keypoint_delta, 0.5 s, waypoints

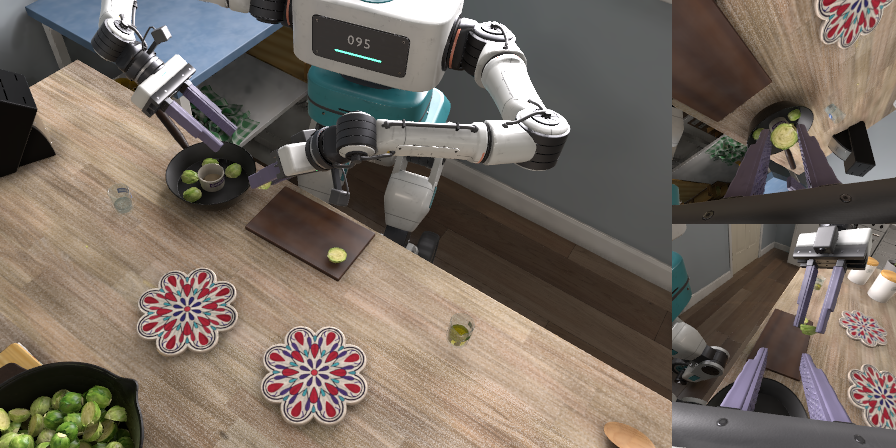R -197 805 872, 75 56 -36, -38 -9 -92, 44. L -110 830 785, -62 72 31, -73 -37 -58, 35. Base. Camera 978, 2 77 63, 100 -3 0

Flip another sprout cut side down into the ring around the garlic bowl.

R485502486537379471523433485 L499499499459364540425400524 B500500500
